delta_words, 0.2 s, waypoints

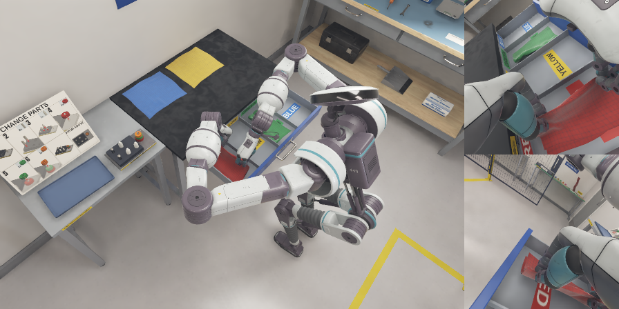R 151 1351 810, -4 100 -5, -65 -7 -76, 0, tips 21 47 154, 28 62 155, 6 59 154. L 25 1357 918, -18 96 -20, -63 -27 -72, 0, tips 21 -41 153, 29 -59 154, 7 -58 154. Base. Camera 2158, 6 84 54, 100 -7 0

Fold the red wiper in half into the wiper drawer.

R right 6 down 10 away 7 tipaway 0t505533486i501480491m501491495 L right 5 down 8 away 6 tipnear 1 tipleft 1t504471489i499517492m500507496 B500500500
